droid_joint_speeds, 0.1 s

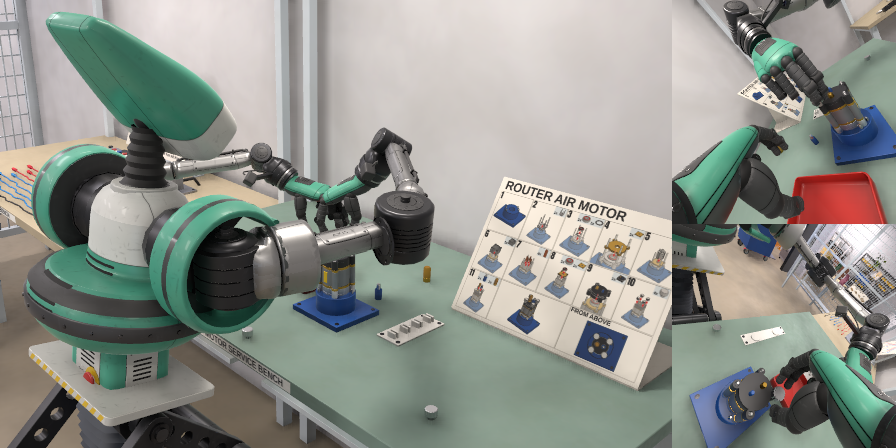R joints 100 20 -82 71 121 -84 -66, 500 25 159, 0 -1 -100, -47 88 -2, 29, tips 15 25 125, 24 69 126, 6 69 125, -10 41 66, -21 39 60. L joints 76 57 -66 93 116 -50 -47, 567 144 121, 15 -31 -94, -37 87 -34, 68, tips 15 -5 125, 24 -88 125, 6 -88 125, -10 -40 66, -22 -39 60. Torso joints 229. Base. Camera -512 -1039 722, 64 68 -34, 73 -68 1

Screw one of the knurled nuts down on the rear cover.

[0.26, -0.77, -0.31, -1.13, 0.27, -1.07, -1.76, 0.69, 0.000, 0.000, 0.000, 0.000, 0.000, 0.000, 0.000, 0.000, 0.000, 0.000, 0.000, 0.000, 0.000, 0.000, 0.000, 0.06, 0.02, 0.02, 0.05, -0.02, -0.02, 0.06, 0.29, 0.000, 0.000, 0.000, 0.000, 0.000, 0.000, 0.000, 0.000, 0.000, 0.000, 0.000, 0.000, 0.000, 0.000, 0.000, -0.022, 0.000, 0.000, 0.00]
